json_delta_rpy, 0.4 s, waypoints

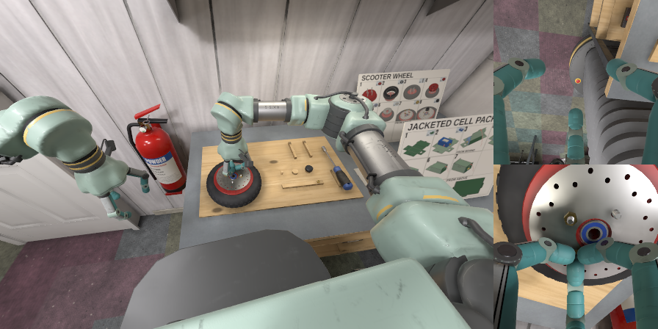R 491 -58 76, 0 0 -100, 14 99 0, 4, tips 0 -10 132, 9 6 133, -9 5 133. L 393 241 148, 1 0 -100, 54 -84 0, 70, tips 0 43 147, 37 -21 147, -37 -21 147. Base. Head -13 49. Camera 102 -15 559, 63 -14 -76, -22 -98 0

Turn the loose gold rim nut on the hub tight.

{"right": {"position": {"x": 0.0, "y": 0.1, "z": -0.4}, "rotation": {"roll": -0.1, "pitch": 0.1, "yaw": -3.0}, "grip": 0.02, "thumb": {"thumb_x": 0.0, "thumb_y": -1.0, "thumb_z": 0.0}, "index": {"index_x": 1.0, "index_y": 0.0, "index_z": 0.0}, "middle": {"middle_x": -1.0, "middle_y": 0.0, "middle_z": 0.0}}, "left": {"position": {"x": 0.2, "y": -0.1, "z": -0.1}, "rotation": {"roll": 0.1, "pitch": 0.0, "yaw": 0.0}, "index": {"index_x": 0.4, "index_y": -0.1, "index_z": 0.0}, "middle": {"middle_x": -0.1, "middle_y": 0.3, "middle_z": 0.0}}, "base": {"forward": 0.0, "left": -0.5, "turn_left": 0.0}}
